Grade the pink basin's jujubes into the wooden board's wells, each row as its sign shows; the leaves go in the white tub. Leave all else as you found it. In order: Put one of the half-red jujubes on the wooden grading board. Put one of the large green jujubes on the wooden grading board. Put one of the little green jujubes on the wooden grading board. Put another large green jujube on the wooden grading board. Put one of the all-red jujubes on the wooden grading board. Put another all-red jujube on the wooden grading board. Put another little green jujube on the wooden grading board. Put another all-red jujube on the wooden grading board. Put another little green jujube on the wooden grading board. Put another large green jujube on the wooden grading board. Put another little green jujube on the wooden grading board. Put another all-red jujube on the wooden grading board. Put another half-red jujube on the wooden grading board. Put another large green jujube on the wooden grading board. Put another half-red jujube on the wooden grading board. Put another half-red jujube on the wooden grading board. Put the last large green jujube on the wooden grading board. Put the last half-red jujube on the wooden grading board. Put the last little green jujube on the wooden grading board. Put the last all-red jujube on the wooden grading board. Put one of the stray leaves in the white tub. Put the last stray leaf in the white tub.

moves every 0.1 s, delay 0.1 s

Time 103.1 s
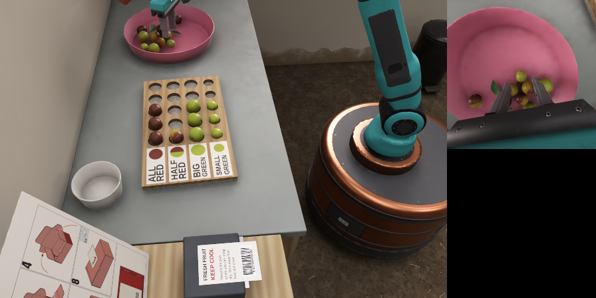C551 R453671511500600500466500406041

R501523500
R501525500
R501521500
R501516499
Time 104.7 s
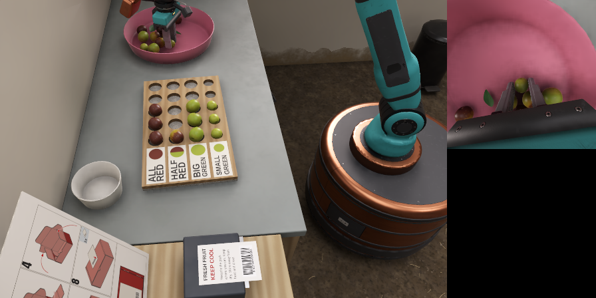C551 R453682511501600500466500406027

R501498499500500501497
hold
R501499500500500500497
hold
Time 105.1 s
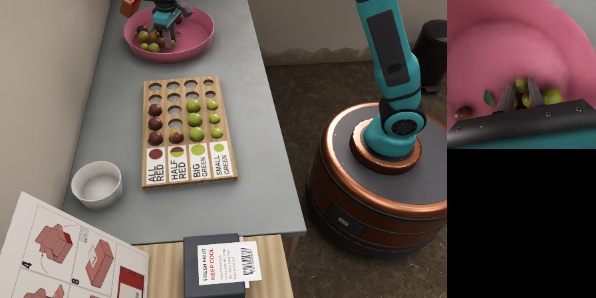C551 R454682511500600500466500406026

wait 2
R501498499
hold
R501496499
R501488499
R502476498
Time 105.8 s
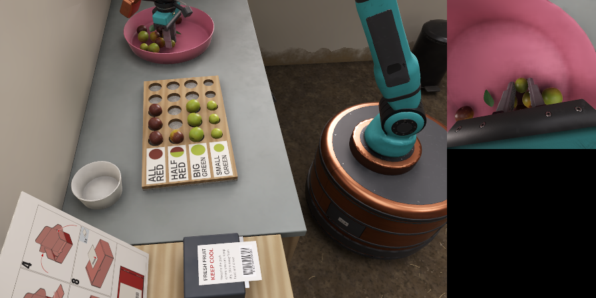C551 R454682511501600500466500406026

R505462490
R511454480
R519459464
R526471451
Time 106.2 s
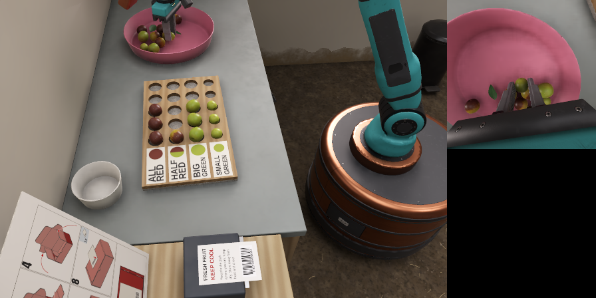C551 R456670507501600500466500406026

R530485443
R532493439
R533497439500500500500
R533499438
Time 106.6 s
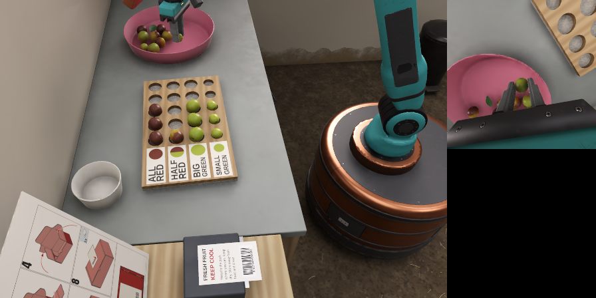C551 R466665488501600500466500406026

R532499438500500501500
R532499438
R532499439
R532502440
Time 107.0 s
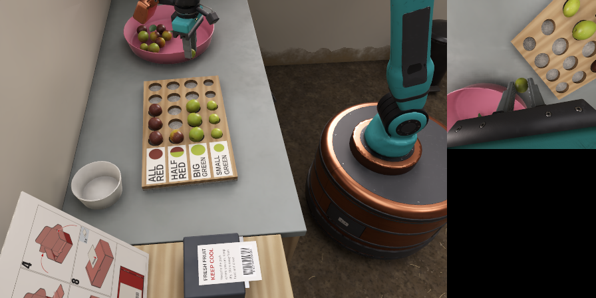C551 R476665467500600500466500406026

R531510443
R528520448
R520529463
R512534479
